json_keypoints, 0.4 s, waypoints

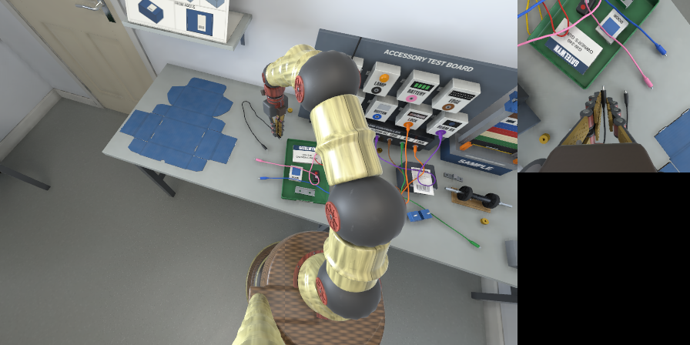R 636 145 85, -15 -11 -98, -61 79 0, 10. Base. Camera 41 197 909, 43 2 -90, 5 -100 0
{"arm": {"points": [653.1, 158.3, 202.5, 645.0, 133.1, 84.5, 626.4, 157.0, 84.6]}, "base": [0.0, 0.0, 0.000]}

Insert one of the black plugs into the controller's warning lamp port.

{"arm": {"points": [621.5, 139.7, 263.9, 621.5, 114.6, 146.1, 602.9, 122.7, 146.1]}, "base": [0.0, 0.1, 0.000]}
